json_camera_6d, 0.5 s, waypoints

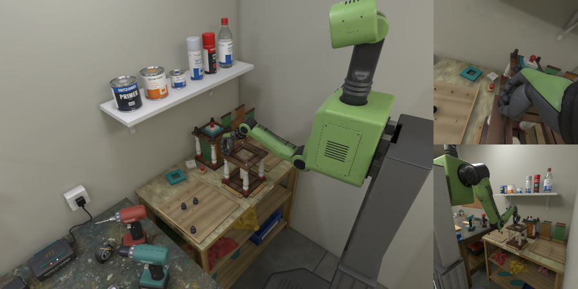R 50 37 1390, -15 87 47, -53 -47 71, 17, tips 13 30 124, 26 62 125, 7 63 125, -10 43 56. Base. Camera 1067, -5 -81 -58
{"arm": {"position": [0.050, 0.037, 1.390], "rotation": [-0.836, 0.138, -0.531, -0.527, -0.472, 0.707], "gripper": 0.017, "thumb": [0.013, 0.030, 0.124], "index": [0.026, 0.062, 0.125], "middle": [0.007, 0.063, 0.125], "ring": [-0.010, 0.043, 0.056]}, "base": [0.000, 0.000, 0.000]}

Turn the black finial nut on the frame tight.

{"arm": {"position": [0.050, 0.037, 1.390], "rotation": [-0.836, 0.137, -0.531, -0.527, -0.473, 0.707], "gripper": 0.024, "thumb": [0.013, 0.026, 0.124], "index": [0.026, 0.066, 0.126], "middle": [0.007, 0.067, 0.125], "ring": [-0.010, 0.043, 0.056]}, "base": [0.000, 0.000, 0.000]}
